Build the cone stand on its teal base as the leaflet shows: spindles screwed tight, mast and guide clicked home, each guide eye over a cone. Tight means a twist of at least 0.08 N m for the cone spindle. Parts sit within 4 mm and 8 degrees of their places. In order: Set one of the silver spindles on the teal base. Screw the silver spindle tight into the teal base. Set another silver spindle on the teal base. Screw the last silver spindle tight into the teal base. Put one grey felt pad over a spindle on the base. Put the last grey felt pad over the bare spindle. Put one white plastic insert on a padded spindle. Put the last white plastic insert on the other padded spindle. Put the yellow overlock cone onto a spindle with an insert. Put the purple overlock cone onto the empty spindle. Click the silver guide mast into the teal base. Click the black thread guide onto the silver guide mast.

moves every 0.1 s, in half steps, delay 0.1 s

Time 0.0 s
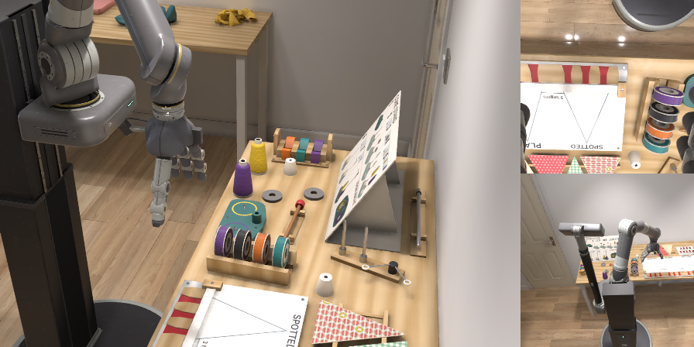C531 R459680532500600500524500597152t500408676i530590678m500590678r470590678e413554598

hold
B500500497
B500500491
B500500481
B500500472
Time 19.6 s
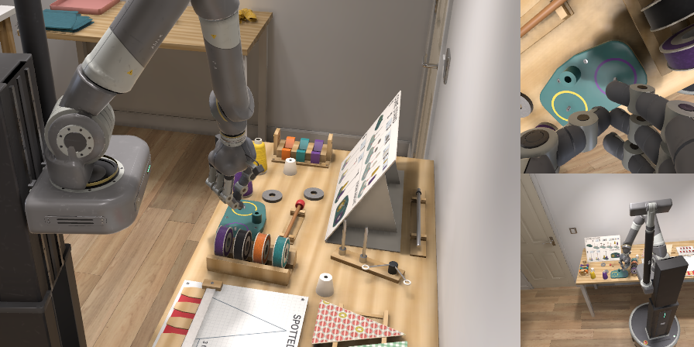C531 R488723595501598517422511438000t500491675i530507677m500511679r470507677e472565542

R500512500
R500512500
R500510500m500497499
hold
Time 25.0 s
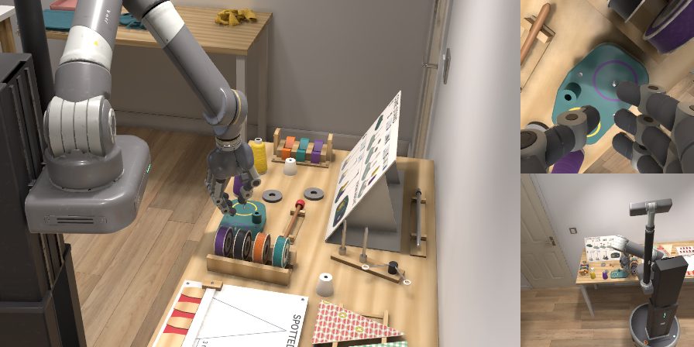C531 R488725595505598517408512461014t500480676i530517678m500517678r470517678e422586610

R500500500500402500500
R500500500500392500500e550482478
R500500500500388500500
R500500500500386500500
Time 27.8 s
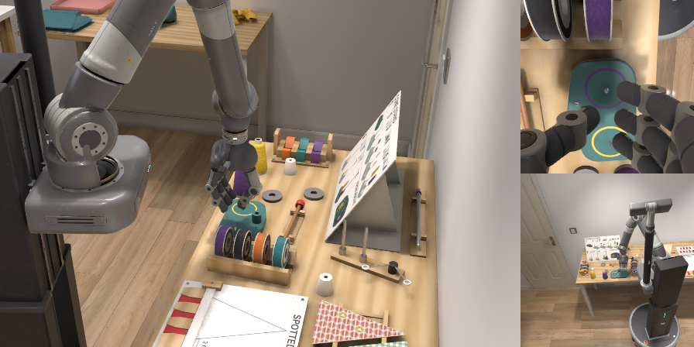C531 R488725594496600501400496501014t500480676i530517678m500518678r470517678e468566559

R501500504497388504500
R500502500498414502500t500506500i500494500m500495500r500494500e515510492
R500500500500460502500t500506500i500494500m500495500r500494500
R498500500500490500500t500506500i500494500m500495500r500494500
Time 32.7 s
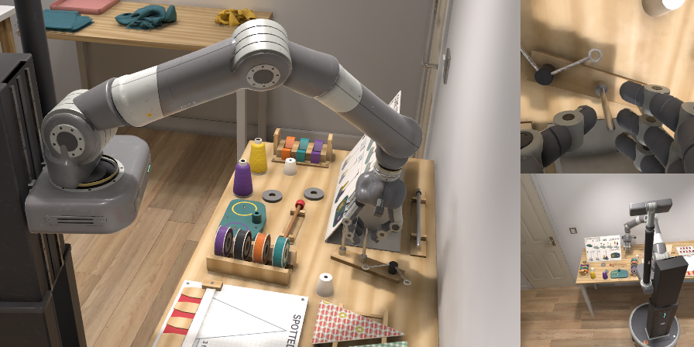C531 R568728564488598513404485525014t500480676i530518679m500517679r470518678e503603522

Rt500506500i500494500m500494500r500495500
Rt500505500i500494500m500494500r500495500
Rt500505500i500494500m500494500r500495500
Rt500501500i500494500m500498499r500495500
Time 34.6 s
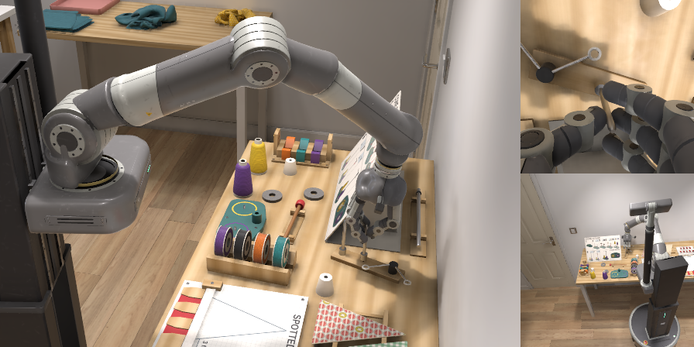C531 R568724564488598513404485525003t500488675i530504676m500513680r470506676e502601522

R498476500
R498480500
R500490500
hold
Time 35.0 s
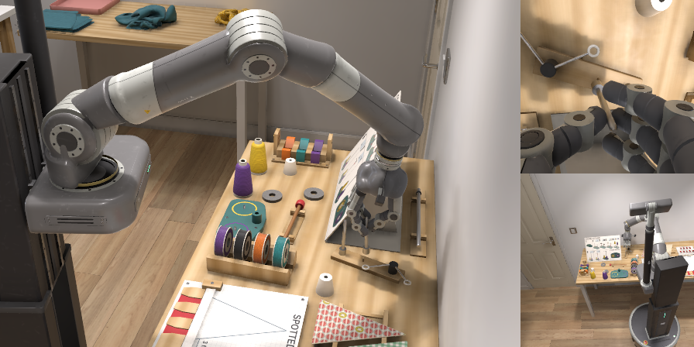C531 R568720564488598513404485525003t500488675i530504676m500514680r470506676e501598522

hold
hold
R498478500
R498452502
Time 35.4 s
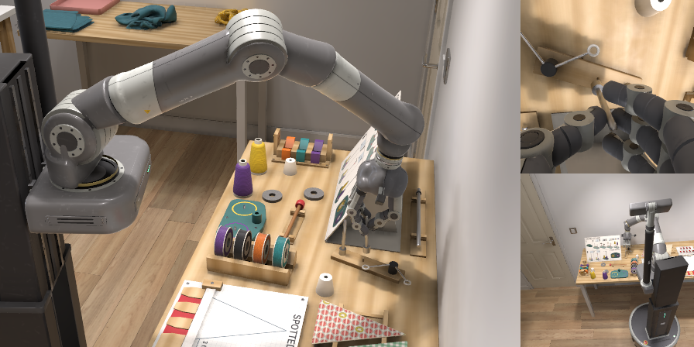C531 R568720564488598513404485525003t500488675i530504676m500514680r470506676e500597522

R491428503500496500500
R483416505500492500500
R468408511500488502500
R452408519500482502500t500508497i500499500m500487495
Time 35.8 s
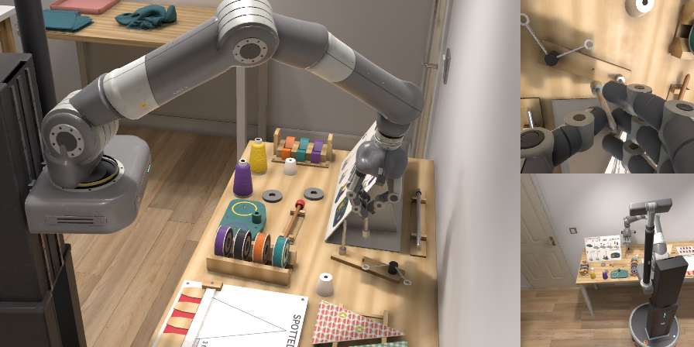C531 R565703565488598512403485521003t500488675i530504676m500514680r470506676e493586522

R433422526500474500500
R418442533500468502500e450446498
R407464536500466502500e460462482
R403484539500464502500e471476469
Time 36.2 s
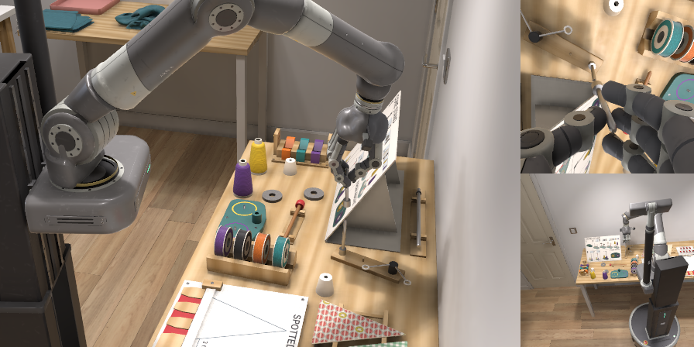C531 R547687573485599509401486497003t500487676i530503676m500513680r470506676e482574520

R399500539500462502500e478486472
R399512539500460502500e485492481
R401524539500462502500e491496493
R403532539500464502500e498498500
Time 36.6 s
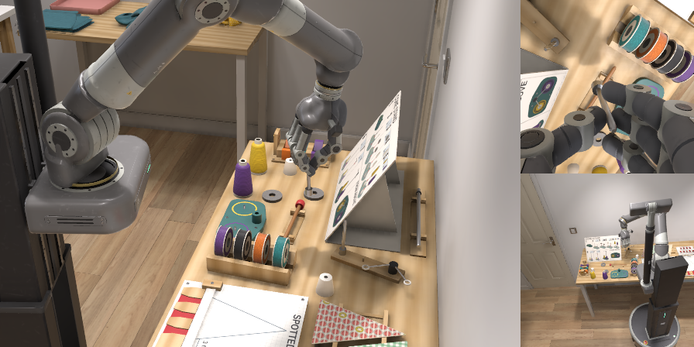C531 R524690581483599503406485469003t500487676i530503676m500513680r470506676e478571516

R407538538502464502500e511510494
R407542536502464502500e518516499
R410550534500466502500e518514515
R413554535500468500500
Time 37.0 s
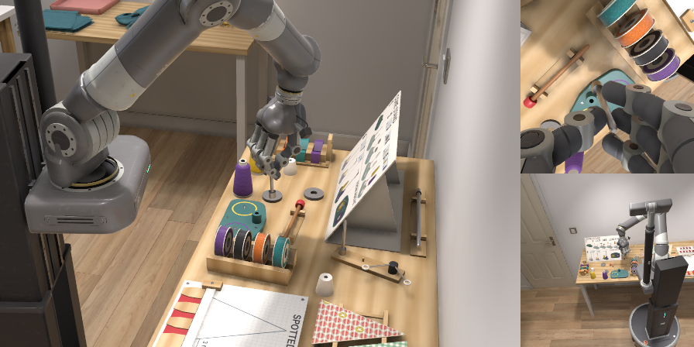C531 R506698588482598499417485447003t500487676i530503676m500513680r470506676e481574518

R422558532502470500500
R435560524502476500500
R457558515500484500500
R478554509500492500500
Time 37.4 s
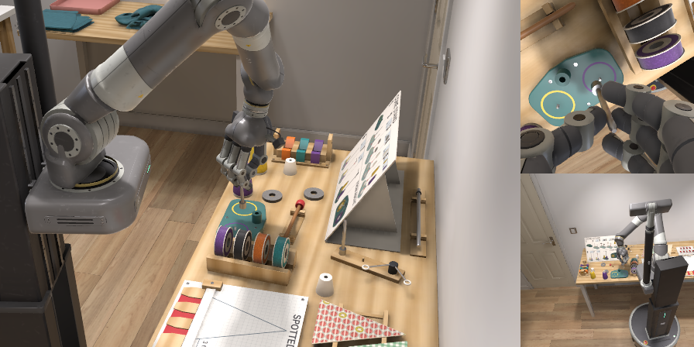C531 R490713594483598496430485430003t500487676i530503676m500513680r470506676e487578526

R493546503
R498538500m500486494r500499500
R500522500
R500506500500500500500
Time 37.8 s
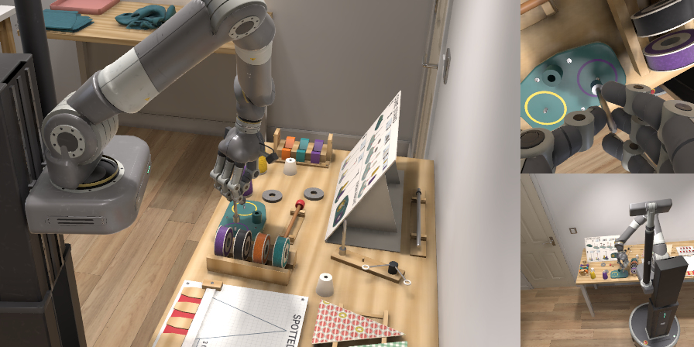C531 R488721595483598495431485429003t500487676i530503676m500513680r470506676e491583529

hold
hold
R502500498
R504502501495500503500
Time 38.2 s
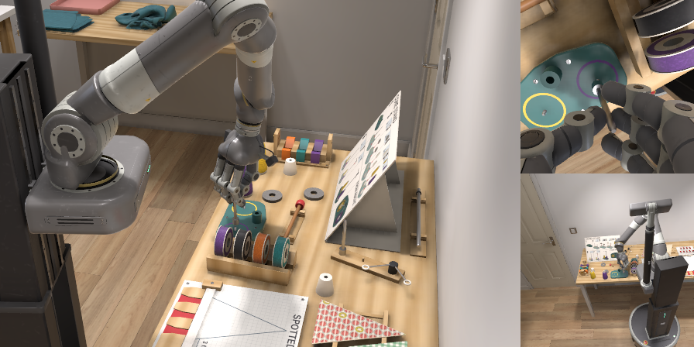C531 R489721595483598495431485429003t500487676i530503676m500513679r470505676e491583529

R504504501493500509500
R502508500
R502510500
R500510500
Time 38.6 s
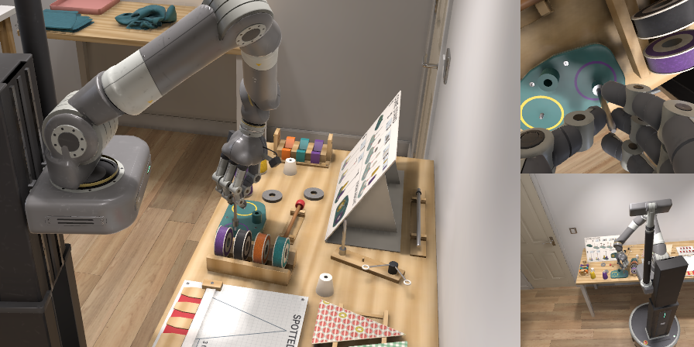C531 R489723595479597492432479430003t500487676i530503676m500513679r470505676e493586530

R500510500
R500510500
R500510500
R500510500
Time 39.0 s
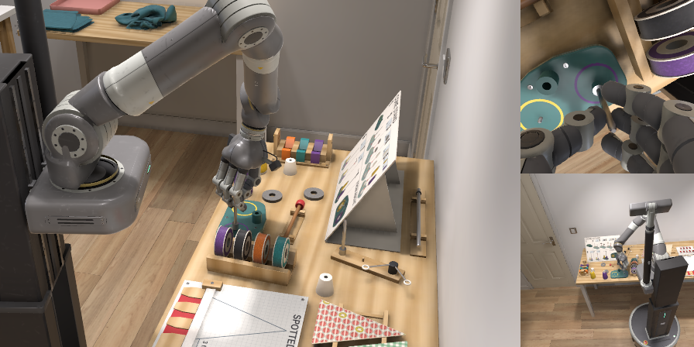C531 R489725595479597492432479430003t500487676i530503676m500513679r470505676e495588531

R500506500
hold
hold
R503504494500546500500t500509497i500499500m500485494
R503504492500592500500t500510496r500499499
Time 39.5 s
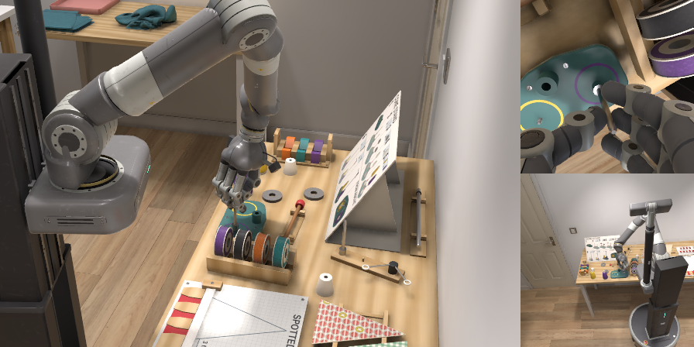C531 R489726595479597493428480433002t500488676i530503676m500513679r470505676e494587530

R502504490500604500500i500498499m500484493
R498504489500604502500e474468486
R496504489500604502500e463454506
R496502489500604500500
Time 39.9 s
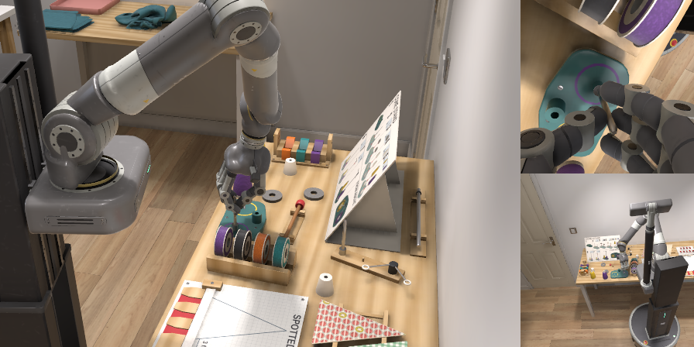C531 R489726594481597512403479513002t500488675i530501675m500513679r470504675e488580527

R494502489500604500500
R491502491500604502500
R491502493500598502500
R489502494500590500500
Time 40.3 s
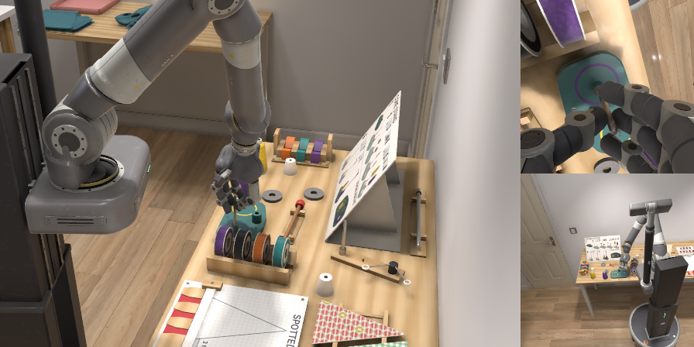C531 R489726593493597522433479571002t500488675i530501675m500514679r470504675e478570536

R489502494498584500500
R490502496498578502500
R490500496500572502500
R490500498500570500500
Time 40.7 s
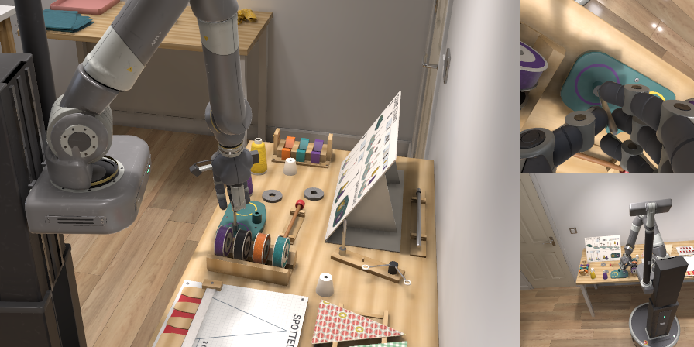C531 R488726593508597522493479597002t500488675i530501675m500514679r470504675e467564552

R490502498498570500500
R490500500498570500500
R490500500500570500500
R492500501500566500500
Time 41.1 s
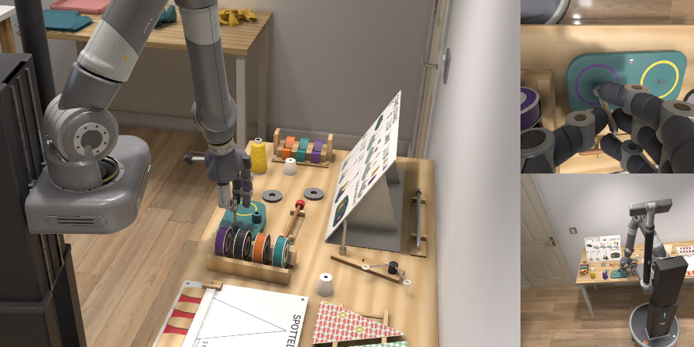C531 R488726593518597515544478587002t500489675i530501675m500514679r470504675e457563566

R491500503498564502500
R491500503498562502500
R493500503500562500500
R493500503500562500500t500508497m500482493
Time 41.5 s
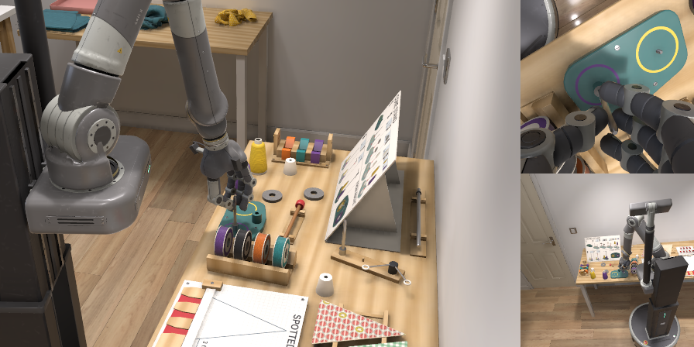C531 R487726594522597505579479557002t500489675i530501675m500514679r470504675e446564578

R493500503498560500500
R495500505498560500500e434520560
R495500505500570500500
R497500506500580500500
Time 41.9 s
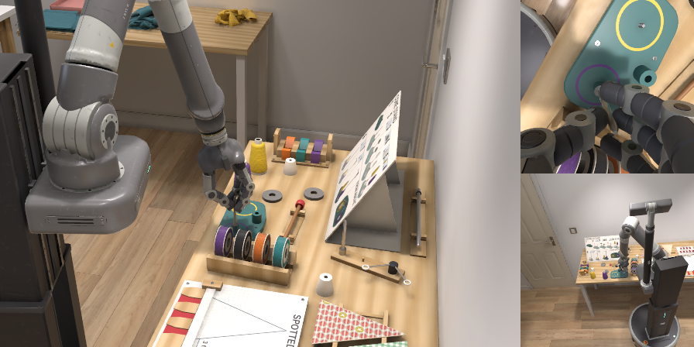C531 R487726594522597496596479521003t500489675i530501675m500515680r470504675e432568591

R499500506498588500500
R501500506498598500500e436558571
R503500507500606500500
R503500505500610500500
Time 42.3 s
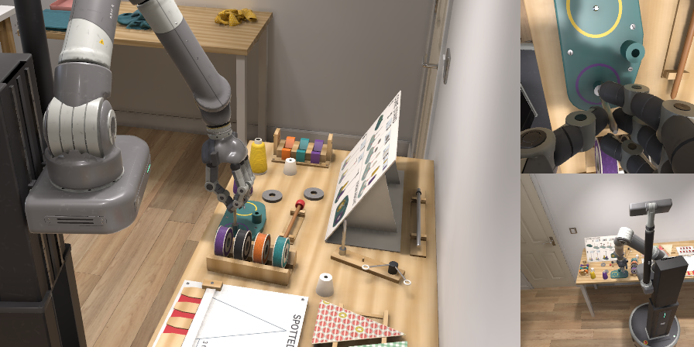C531 R487726595514597482586479454003t500489676i530501675m500515680r470504675e419580606

R506498503500608500500
R506498501500606500500
R506498499500606500500m500481492r500499500
R507498497500606500500
